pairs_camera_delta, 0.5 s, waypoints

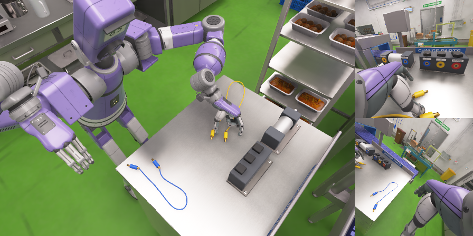R -265 81 613, 3 58 81, 79 48 -38, 96, tips 15 -12 123, 21 106 124, 4 106 125, -13 107 122. L 194 53 913, 3 90 43, -98 -7 20, 48, tips 16 -4 124, 15 -90 125, 6 -44 75, -10 -40 66. Base. Camera 1847, -3 -58 -81

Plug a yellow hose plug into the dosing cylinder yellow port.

R: position x=+0 y=+0 z=+0 | L: position x=-15 y=-1 z=+3 rotation rx=+0.4 ry=-0.3 rz=+0.2 grip=+1 thumb thumb_x=+0 thumb_y=+0 thumb_z=+0 middle middle_x=+0 middle_y=+0 middle_z=+0 ring ring_x=+0 ring_y=-1 ring_z=+0 | base forward=+0 left=+0 turn_left=+0.0
